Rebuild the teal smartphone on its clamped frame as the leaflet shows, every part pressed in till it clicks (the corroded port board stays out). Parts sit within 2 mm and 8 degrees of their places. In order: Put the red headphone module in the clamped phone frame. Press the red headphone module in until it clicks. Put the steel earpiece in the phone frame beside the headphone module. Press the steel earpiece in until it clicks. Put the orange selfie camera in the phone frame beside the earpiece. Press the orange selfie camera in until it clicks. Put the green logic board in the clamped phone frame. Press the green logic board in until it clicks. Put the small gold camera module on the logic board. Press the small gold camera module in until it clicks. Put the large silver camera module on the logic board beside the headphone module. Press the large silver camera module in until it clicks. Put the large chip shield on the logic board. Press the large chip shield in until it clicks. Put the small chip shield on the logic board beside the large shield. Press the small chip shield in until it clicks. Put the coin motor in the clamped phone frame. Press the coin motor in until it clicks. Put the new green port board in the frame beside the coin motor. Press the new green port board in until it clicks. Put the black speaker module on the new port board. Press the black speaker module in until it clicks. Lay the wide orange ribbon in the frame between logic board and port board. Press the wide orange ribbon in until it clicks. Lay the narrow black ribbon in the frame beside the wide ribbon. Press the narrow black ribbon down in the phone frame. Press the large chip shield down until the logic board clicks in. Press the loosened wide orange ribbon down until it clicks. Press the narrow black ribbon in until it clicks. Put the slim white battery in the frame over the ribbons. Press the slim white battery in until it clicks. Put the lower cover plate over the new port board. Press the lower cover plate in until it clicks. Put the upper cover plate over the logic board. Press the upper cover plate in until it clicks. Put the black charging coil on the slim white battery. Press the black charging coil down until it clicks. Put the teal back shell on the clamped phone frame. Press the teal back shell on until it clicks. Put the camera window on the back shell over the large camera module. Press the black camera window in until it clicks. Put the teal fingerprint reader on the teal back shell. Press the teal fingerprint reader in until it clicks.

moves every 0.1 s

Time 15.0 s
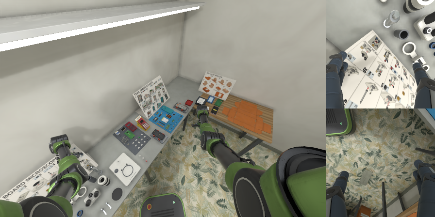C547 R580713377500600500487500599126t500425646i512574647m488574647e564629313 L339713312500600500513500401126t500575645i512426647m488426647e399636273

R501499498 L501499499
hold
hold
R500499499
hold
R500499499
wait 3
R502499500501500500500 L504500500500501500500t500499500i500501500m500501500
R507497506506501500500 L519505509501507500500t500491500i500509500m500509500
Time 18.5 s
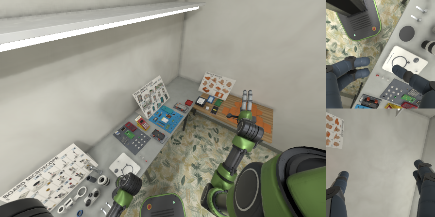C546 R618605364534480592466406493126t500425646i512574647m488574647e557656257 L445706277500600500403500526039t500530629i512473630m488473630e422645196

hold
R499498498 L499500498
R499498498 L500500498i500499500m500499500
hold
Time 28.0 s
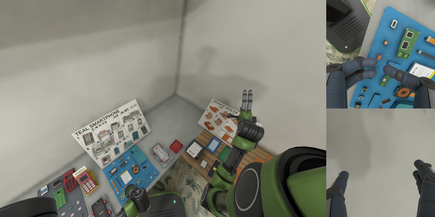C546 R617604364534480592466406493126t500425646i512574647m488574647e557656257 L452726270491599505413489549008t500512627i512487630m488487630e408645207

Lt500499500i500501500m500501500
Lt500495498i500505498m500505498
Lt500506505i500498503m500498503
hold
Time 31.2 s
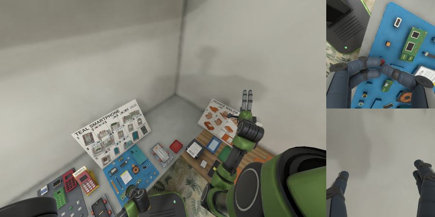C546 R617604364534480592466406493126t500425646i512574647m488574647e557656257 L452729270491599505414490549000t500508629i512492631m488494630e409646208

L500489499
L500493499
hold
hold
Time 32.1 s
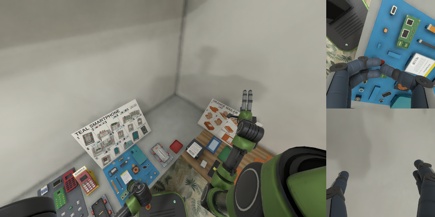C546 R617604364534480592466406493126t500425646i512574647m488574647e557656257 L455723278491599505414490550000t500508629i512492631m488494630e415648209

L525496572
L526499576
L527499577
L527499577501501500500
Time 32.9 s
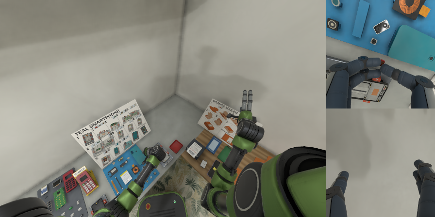C546 R617604363534481592467406493126t500425646i512574647m488574647e557656257 L473722329491599505415490551000t500508629i512492631m488494630e448655245

L522501562
L516503547
L509503526i500503498
hold
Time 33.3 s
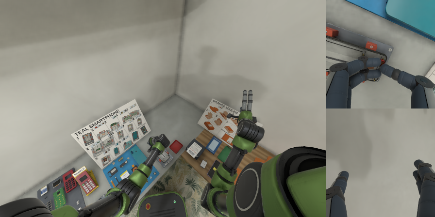C547 R617605363534481592467406493126t500425646i512574647m488574647e556656256 L479723347491599504415490551000t500508629i512492631m488494630e458651262

hold
hold
L499500499501500500500
hold
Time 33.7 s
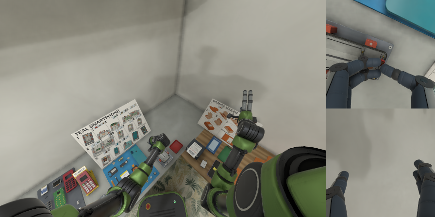C546 R617604363534480592467406493126t500425646i512574647m488574647e557656256 L480723348491599505415490551000t500508629i512492631m488494630e458650263

hold
L499503501
L499507501500499500500
L499508501
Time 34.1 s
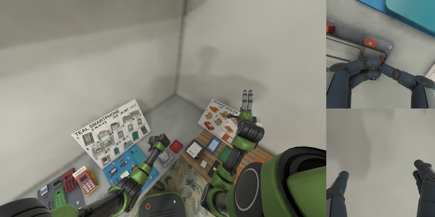C547 R617604363534480592467406493126t500425646i512574647m488574647e557656256 L480725348491599505415489551000t500508629i512492631m488494630e458650263

L499507500
L499504500
hold
hold
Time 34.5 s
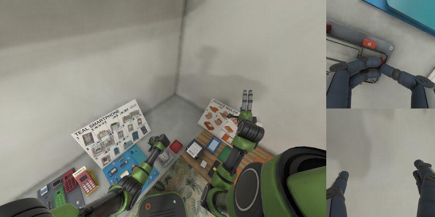C547 R617604363534480592467406493126t500425646i512574647m488574647e557656256 L479727349491599505414489551000t500508629i512492631m488494630e459650264

Li500502499
Lt500499500i500501500
Lt500501500i500499500m500499500
Lt500503500i500498500m500497500
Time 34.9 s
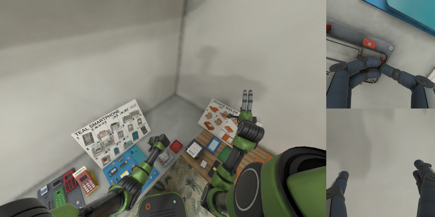C547 R617604363534480592467406493126t500425646i512574647m488574647e557656256 L479727349491599505414489551000t500508629i512492631m488494630e459650264

Lt500504500i500496500m500496500
L499500499i500497500m500496500
hold
hold
L499499499t500502500i500499499m500498500
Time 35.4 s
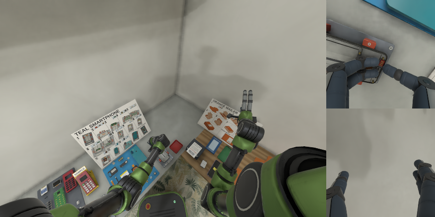C547 R617604363534480592467406493126t500425646i512574647m488574647e557656256 L479727349491599505414489551006t500512629i512489631m488489630e459650264

L500494499
L500490499i500499500
L500491499
hold
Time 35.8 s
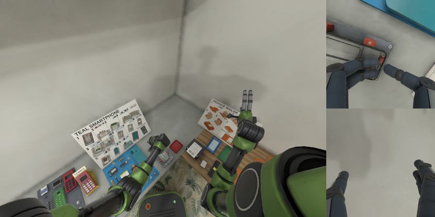C547 R617604363534480592467406493126t500425646i512574647m488574647e557656256 L480724349491599505414490551009t500514630i512488631m488488630e459650264

L499498499
hold
L499499499
hold
L500499496496500493500
L501500492489500481500
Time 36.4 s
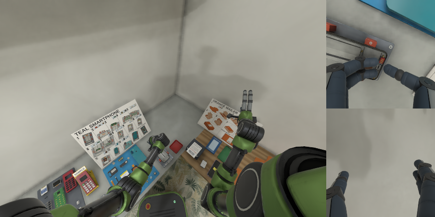C547 R617604363534480592467406493126t500425646i512574647m488574647e557656256 L480724348495600502414494551009t500514630i512488631m488488630e458650263

L501502491487500477500
L501504494491500483500
L501505497
L501504499499500497500
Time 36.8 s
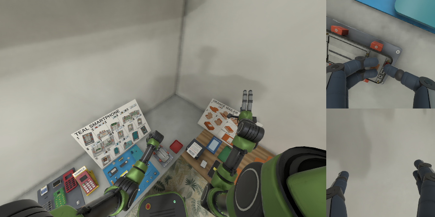C547 R617604363534480592466406493126t500425646i512574647m488574647e557656256 L481726346513599492415515550008t500514629i512488631m488488630e455651264

L500502499500497499500
L500501499500491500500
L500501499500489500500
hold
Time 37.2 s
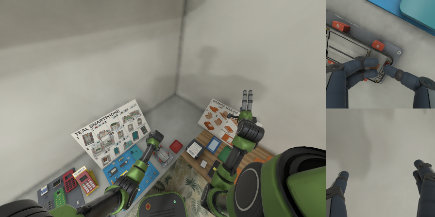C546 R617604363534480592467406493126t500425646i512574647m488574647e557656256 L481726346514599493411516543008t500513629i512488631m488488630e455650265

L499502499
L499504499t500501502
L499506499
L500507499
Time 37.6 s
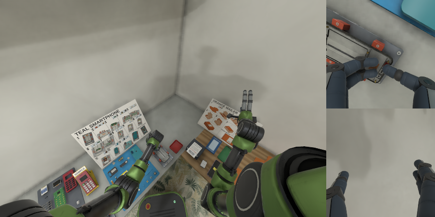C546 R617604363534480592466406492126t500425646i512574647m488574647e557656257 L481726347514599494410516541007t500512628i512488631m488488630e455650265

L500507498
Lt500503503
L501506498t500504504
hold
Lt500505505
Lt500506505
L501504498
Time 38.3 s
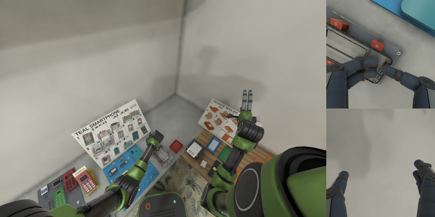C546 R617604364534480592466406493126t500425646i512574647m488574647e557656257 L481727347514599494410515541006t500511627i512488631m488488630e456650266

L501494498t500507506
L500484496t500504504i500501500
L495483488500500501500
L489487475501501502500t500499499
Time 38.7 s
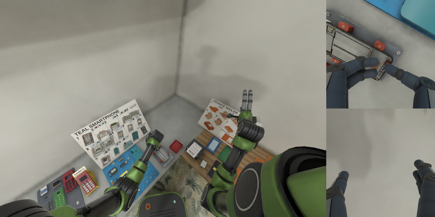C547 R617605363534481592467406493126t500425646i512574647m488574647e557656256 L480723344514599494410515541010t500516632i512488631m488488630e455651263

L480494458502501503500t500498498
L474498444502502504500t500498498
L470499437502502504500i500499500
L469500434502502505500
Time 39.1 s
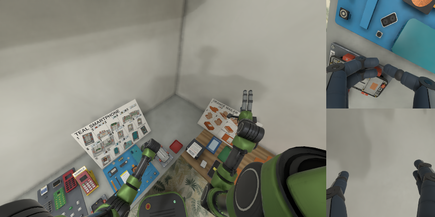C546 R617604363534480592467406492126t500425646i512574647m488574647e557656257 L472722327509600496410510543008t500514630i512488631m488488630e448655246

L469501433502502505500
L469501433502502505500
L469501433502502505500
L468500434502502505500
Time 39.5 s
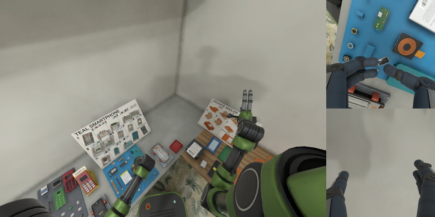C546 R617604363534480592466406493126t500425646i512574647m488574647e557656257 L461722304503600499411503546009t500514630i512488631m488488630e437655224

L468500434502502505500
L468500434502502505500
L469501433502502505500
L469501433503502505500
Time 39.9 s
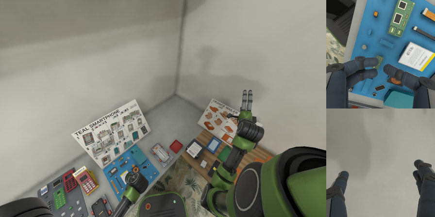C546 R617604364534480592466406492126t500425646i512574647m488574647e557656257 L450722282497600502412497548009t500514630i512488631m488488630e423649204

L470500433503502505500
L470501436502502505500
L474507446502501504500
L480513460501501503500
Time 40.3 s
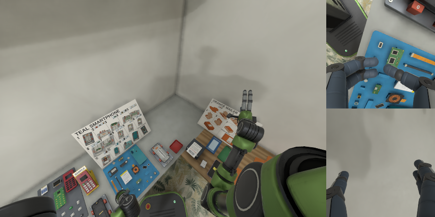C546 R617604364534480592466406492126t500425646i512574647m488574647e557656257 L441724262492600505414490549009t500514630i512488631m488488630e402638198

L488512477
L494507489
hold
hold
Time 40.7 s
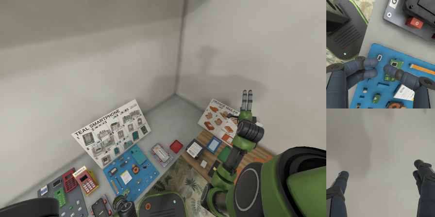C546 R617604364534480592466406493126t500425646i512574647m488574647e557656257 L438726258491599505414489550009t500514630i512488631m488488630e394636203

hold
hold
L501507499500501500500
L501513499500503500500
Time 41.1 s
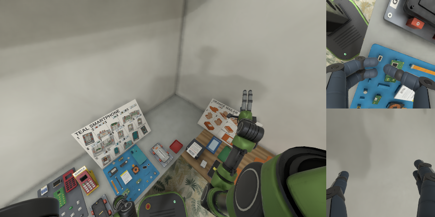C546 R617604364534480592466406493126t500425646i512574647m488574647e557656257 L438727258491599505414489550009t500514630i512488631m488488630e394636203

L501516499
L501514500
L500510499
L500506499
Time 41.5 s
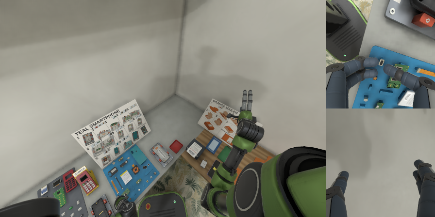C546 R617604364534480592466406493126t500425646i512574647m488574647e557656257 L439732257491599505415489552009t500514630i512488631m488488630e394637205

hold
hold
hold
Lt500495500i500505500m500504501
hold
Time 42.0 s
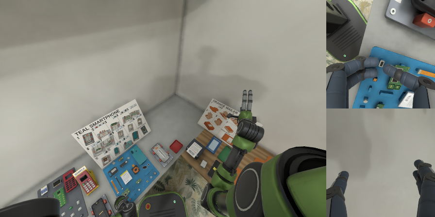C546 R617604364534480592466406493126t500425646i512574647m488574647e557656257 L439732257491599505415489552005t500511630i512490631m488490631e394637205

Lt500495500i500505500m500505500
Lt500495500i500505500m500506500
L500499500t500498499i500502499m500502499
L500497500m500501499
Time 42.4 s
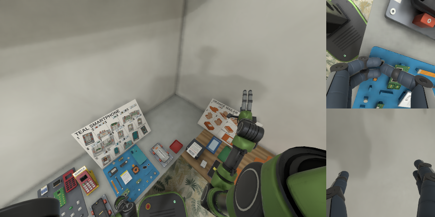C546 R617604364534480592466406493126t500425646i512574647m488574647e557656257 L439732258491599505415489552000t500508630i512492631m488494631e394637205

L500495500t500498498i500502498
L500491499t500497498i500503498m500501499
L500489499m500501500
L500487499
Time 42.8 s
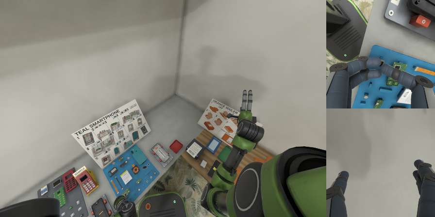C546 R617604364534480592466406493126t500425646i512574647m488574647e557656257 L439729257491599505415489552000t500508629i512492631m488495630e394636205

L500488499
hold
hold
hold
hold
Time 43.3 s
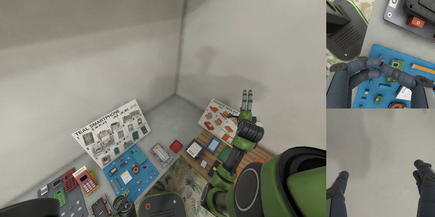C546 R617604364534480592466406493126t500425646i512574647m488574647e557656257 L439727257491599505415489552000t500508629i512492631m488495630e393636204

L506490511
L512482525
L521483544
L527490557
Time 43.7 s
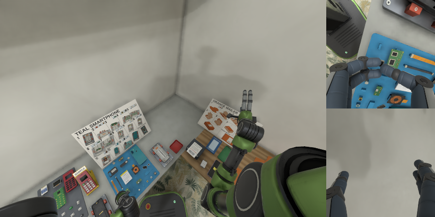C546 R617604364534480592466406493126t500425646i512574647m488574647e557656257 L442723264491599505415490552000t500508629i512492631m488495630e402639199

L530496566
L531499569
L531500570
L532500570501499500500
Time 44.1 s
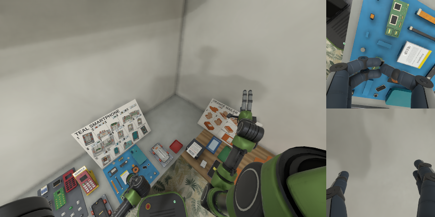C546 R617604364534480592467406493126t500425646i512574647m488574647e557656257 L452722287491599505415490552000t500508629i512492631m488495630e422650208

L532499570
L532499569
L532498569
L532499569
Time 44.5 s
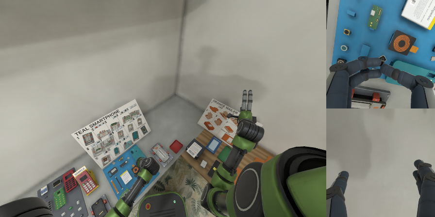C546 R617604364534481592467406493126t500425646i512574647m488574647e557656257 L464722311491599505415490551000t500508629i512492631m488495630e437656227

L532499569
L532499569
L532498569
L531499567
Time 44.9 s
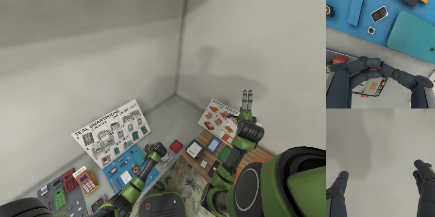C546 R617604363534481592467406493126t500425646i512574647m488574647e557656256 L475722335491599505415489551000t500508629i512492631m488495630e451655250

L525501556
L519503541
L511503523
hold
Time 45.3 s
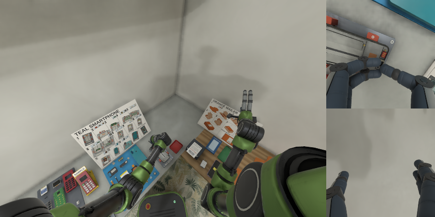C547 R617605363534481592467406493126t500425646i512574647m488574647e556656256 L482723351490599505415489551000t500508629i512492631m488495630e460649266

hold
hold
hold
hold
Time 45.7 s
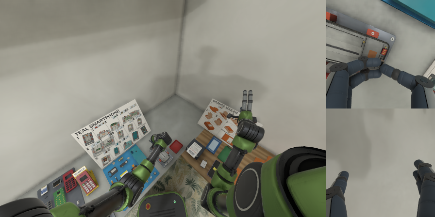C546 R617604363534480592467406493126t500425646i512574647m488574647e557656256 L483723352491599505415489551000t500508629i512492631m488495630e461648267

L500505500
L500509500
L499510500500499500500
L499508499
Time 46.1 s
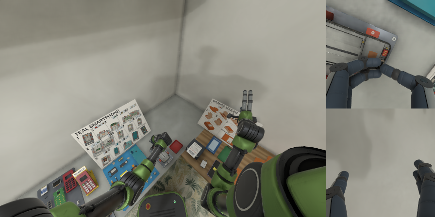C547 R617604363534480592467406493126t500425646i512574647m488574647e557656256 L483726352491599505414489551000t500508629i512492631m488495630e461648268

L499505499
hold
hold
Lt500498500i500503499
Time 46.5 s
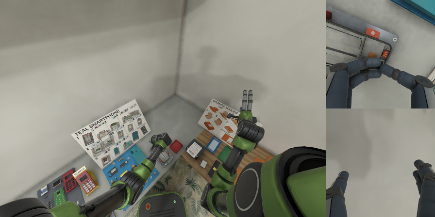C546 R617604363534480592467406493126t500425646i512574647m488574647e557656256 L483727352491599505414489550000t500508629i512492631m488495630e462648268

Lt500499500i500501500
Lt500501500i500499500m500499500
Lt500503500i500498500m500497500
Lt500504500i500496500m500496500
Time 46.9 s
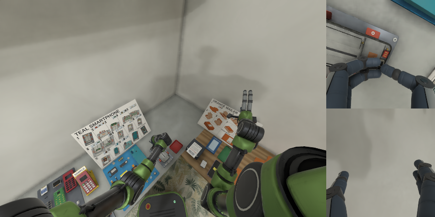C547 R617604363534480592467406493126t500425646i512574647m488574647e557656256 L483727352491599505414489550000t500509629i512491631m488494630e462648268

L499500499i500497500
hold
Lm500498500
L499498499t500502500i500499500m500496501
L500494499
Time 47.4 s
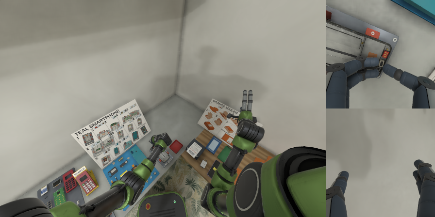C547 R617604363534480592467406493126t500425646i512574647m488574647e557656256 L483727352491599505414489550007t500513630i512488631m488489630e462648268

L500490499
L500490499m500499500
L499494499
hold
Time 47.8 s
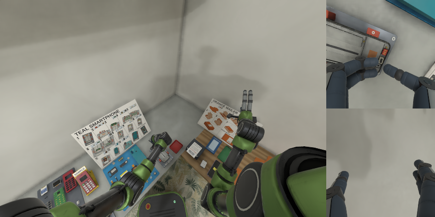C547 R617604363534480592467406493126t500425646i512574647m488574647e557656256 L483724352491599505414489550008t500514630i512488631m488488631e461648268

hold
hold
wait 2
L501500495493500487500
L503501491487500476500
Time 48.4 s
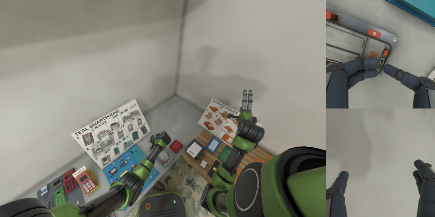C547 R617605363534480592467406493126t500425646i512574647m488574647e556656256 L483725351498600501414497550009t500514630i512488631m488488631e460648267

L502503492487500477500
L501505496
L500505498
L500503499500502499500
